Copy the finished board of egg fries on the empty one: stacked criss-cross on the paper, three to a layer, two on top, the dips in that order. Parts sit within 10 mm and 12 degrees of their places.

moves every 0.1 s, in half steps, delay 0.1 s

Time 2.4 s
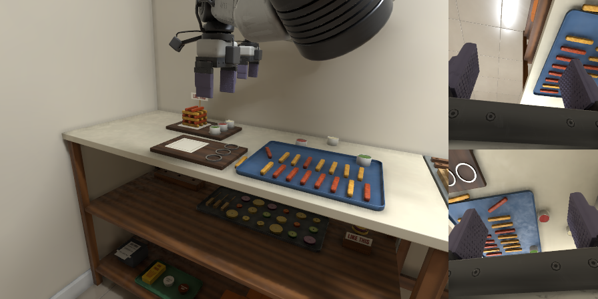C521 R525523516500600500547500588094e607480515 L498524402500600500547500588094e528486326

hold
B500500503
B500500510
B500500520
B500500531
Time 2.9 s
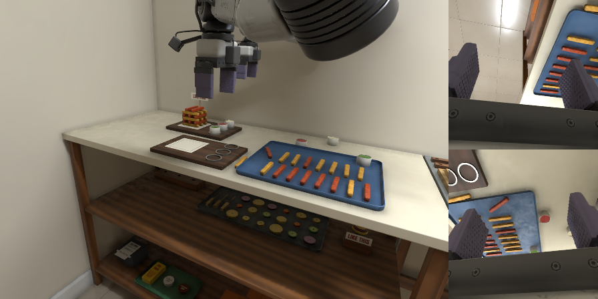C521 R523523514500600500546500589094e605480515 L498524400500600500545500589094e529486325

B500500541
B500500549
B500500557
B500500564
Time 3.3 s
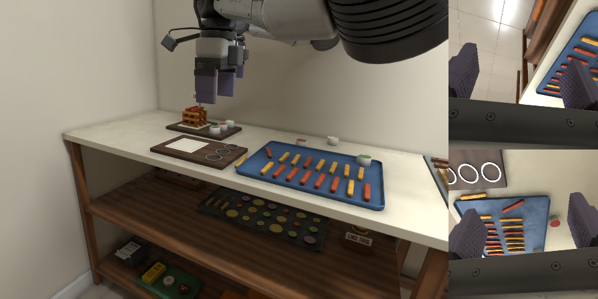C521 R509523500500600500534500594094e592480512 L499524383500600500534500594094e538486315

B500500571
B500500575
B500500579
B500500581
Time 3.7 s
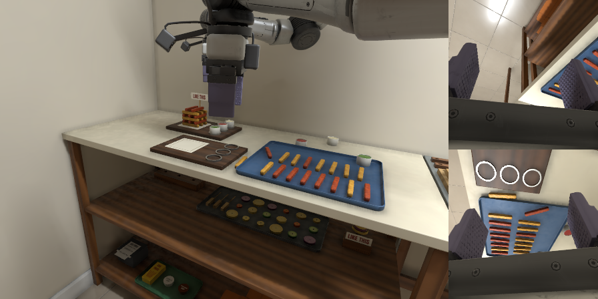C521 R490523472500600500513500599094e570480502 L505523357500600500513500599094e557486298

B500500582
B500500581
B500500580
B500500577
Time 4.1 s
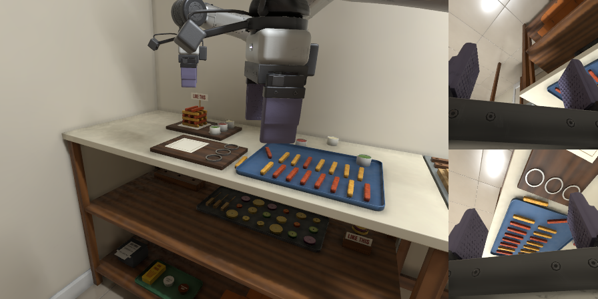C521 R476523437500600500489500599094e546480485 L519523328500600500489500599094e583486284

B500500572
B500500566
B500500560
B500500552
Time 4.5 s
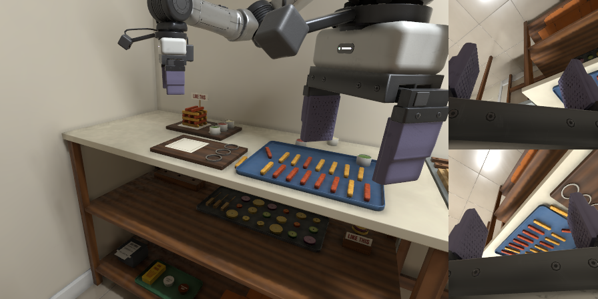C521 R472523405500600500468500595094e530480466 L536524307500600500468500595094e609486278

B500500543
B500500534
B500500524
B500500514
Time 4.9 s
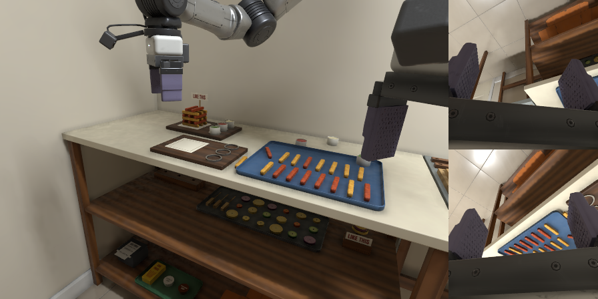C521 R472523386500600500457500590094e521480452 L548524297500600500457500590094e625486276

B502498505
B508489500
B515478499
B519473500
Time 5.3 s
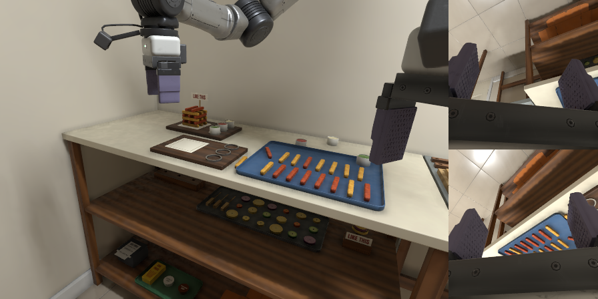C521 R470524385500600500456500590094e518480451 L547524297500600500456500590094e626486277

B516477500
hold
hold
hold
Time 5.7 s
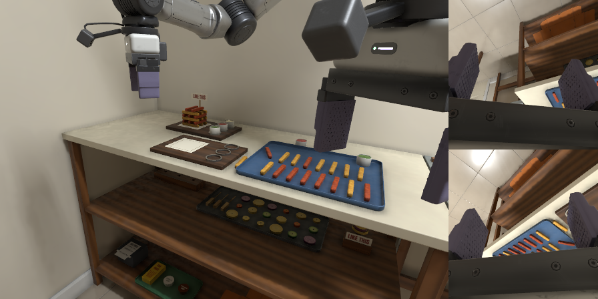C521 R460523390500600500456500590094e509480456 L537524303500600500456500590094e617486283

hold
hold
hold
R502502502500498500460
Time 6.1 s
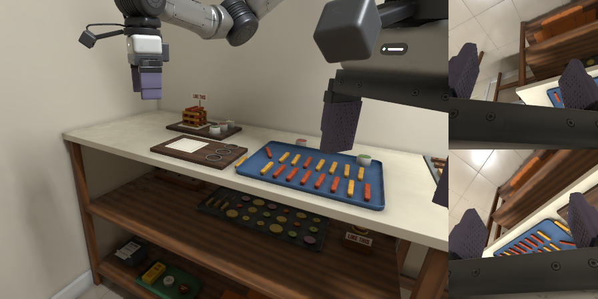C521 R462523390500600500456500590094e509480456 L538524302500600500456500590094e617486282

R515508508500494500460
R534516518500488500460
R558528532500484500460
R573538542500482500460
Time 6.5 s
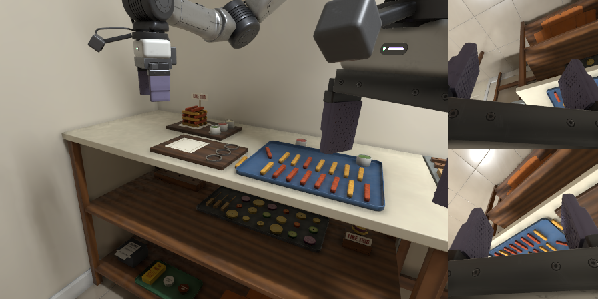C521 R466526392500600500450500587075e511482459 L538524302500600500456500590094e617486282

R584544547500482500460
R588544547500484500462
R588544547500484498500
R586544547500484498500
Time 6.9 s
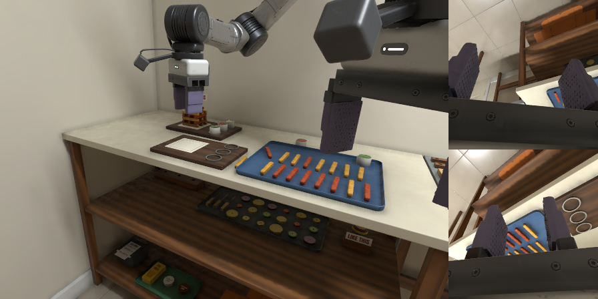C521 R484535402499600500440500580039e519487474 L538524302500600500456500590094e617486282

R586544549500484500500
R588544549500484500500
R588544549500484498500
R586544547500484498500
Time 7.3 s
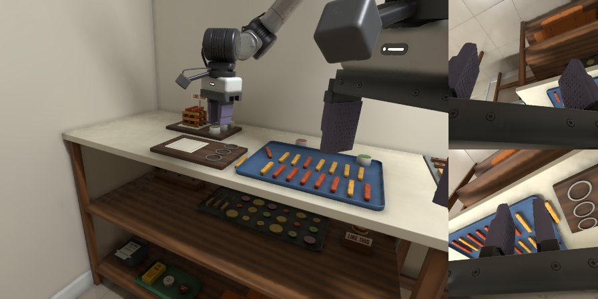C521 R503544413500600500431500572024e529489488 L538524302500600500456500590094e617486282

R586544547500484500500
R586544547500482500500
R588544549500482500500e535490546
R586542549500484500500
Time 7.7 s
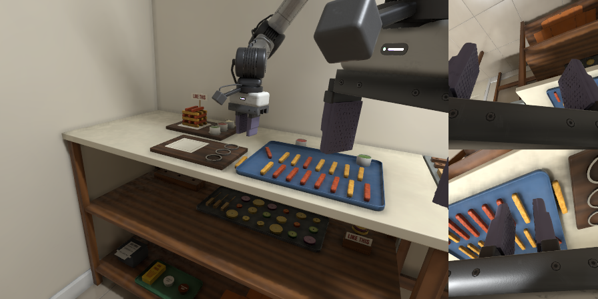C521 R521553423500600500422500563024e538489499 L538524302500600500456500590094e617486282

R584542547500484500500
R579540544502484500500
R564532533502484500500
R545522523500484500500
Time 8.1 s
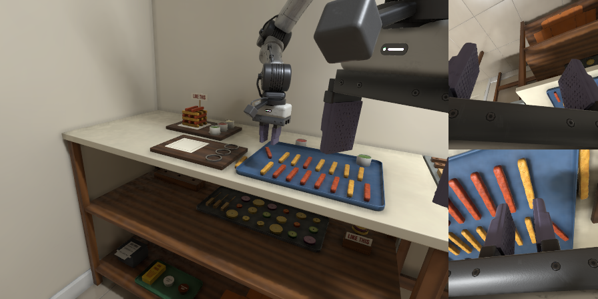C521 R539562432500600500415500553024e546487508 L538524302500600500456500590094e617486282

R521510512
hold
R500500500
hold
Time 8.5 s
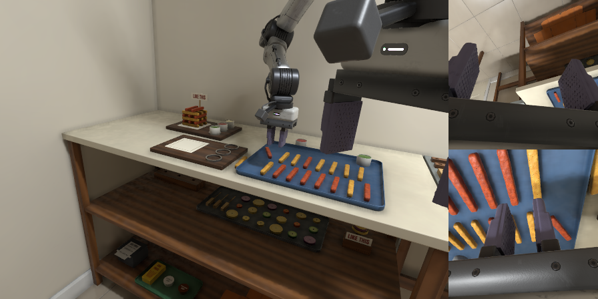C521 R543564435500600500412500548024e548486510 L538524302500600500456500590094e617486282

R498504500
R492520501
R484538504
R479560506
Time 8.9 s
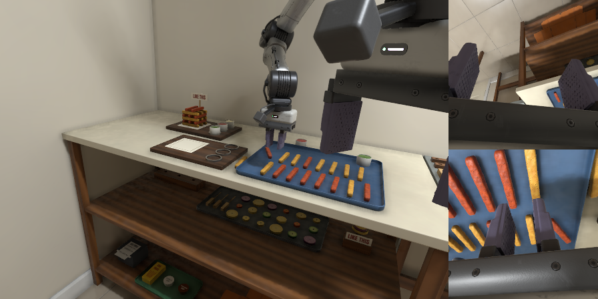C521 R542567435500600500412500548024e548487509 L538524302500600500456500590094e617486282

R478574504500498500500
R486570502
R494556501500500500497
R498536502
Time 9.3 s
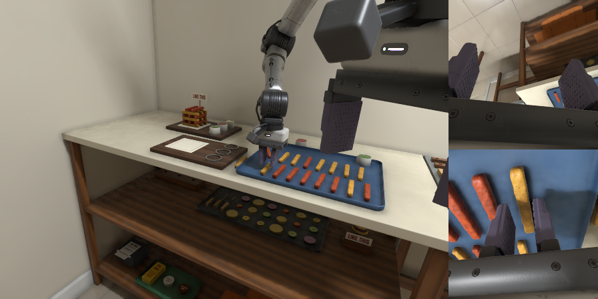C521 R538581436500600500412500547024e549491505 L538524302500600500456500590094e617486282

R498520502
R500508500
hold
R500500500
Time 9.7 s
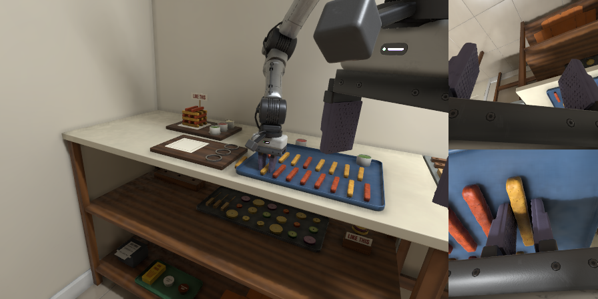C521 R538585436500600500412500548021e550493502 L538524302500600500456500590094e617486282

R500500500500500500497
hold
R500500500500500500497
hold
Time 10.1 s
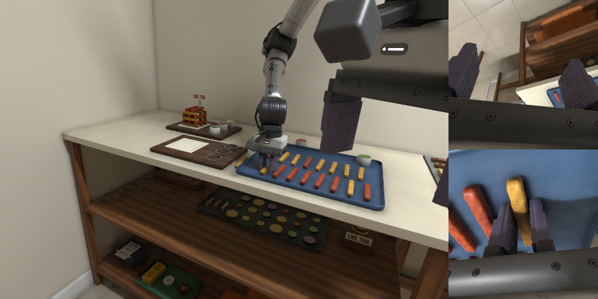C521 R538585436500600500412500548015e550493502 L538524302500600500456500590094e617486282

R500500500500500500497
hold
hold
R500500500500500500497
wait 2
R500480500
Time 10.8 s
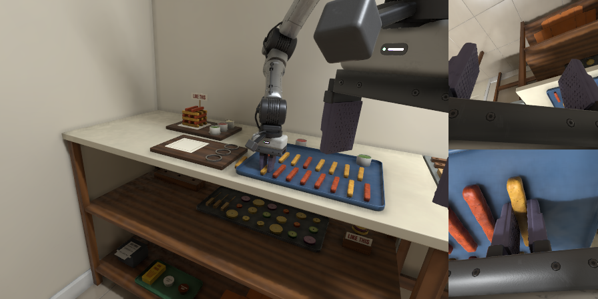C521 R538585436500600500412500548013e550493502 L538524302500600500456500590094e617486282

R496460502500496500500
R477456513500484500500
R456462523500470500500
R443476528500462500500
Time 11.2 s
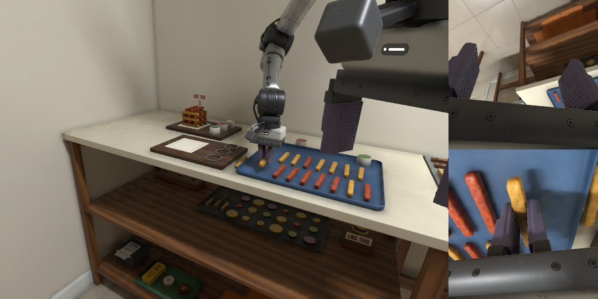C521 R535578437500600500409500540013e548490505 L538524302500600500456500590094e617486282

R437490531500460500500
R435498531500462500500
R435498533500462500500
R435498533500462500500
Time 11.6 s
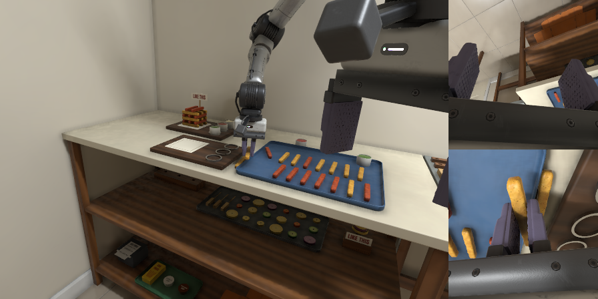C521 R522576444500600500401500513013e539483508 L538524302500600500456500590094e617486282

R437500533500462500500
R437500533500462500500
R435500533500462500500
R435500533500462500500
